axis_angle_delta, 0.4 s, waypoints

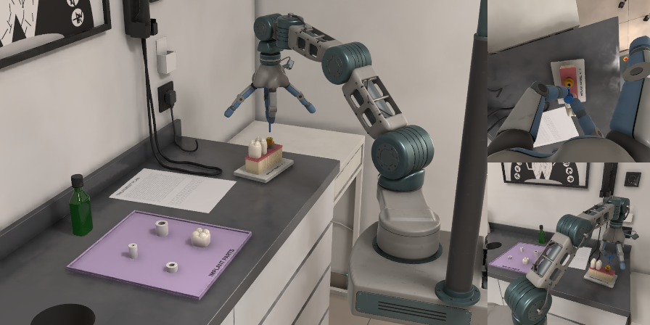R 512 -410 159, 0 0 -100, -42 91 0, 13, tips 0 -15 157, 123 0 139, 0 17 156, -123 0 138. Camera -51 1443 837, 30 -87 -39, -95 -33 -1

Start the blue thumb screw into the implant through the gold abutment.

position: -0.1 0.0 -1.4; rotation: -0.40 -0.91 -0.10 0.5; gripper: 0.0; thumb: 0.0 0.6 -0.2; index: 0.0 0.0 0.0; middle: 0.0 -1.0 -0.5; ring: 0.0 0.0 0.0
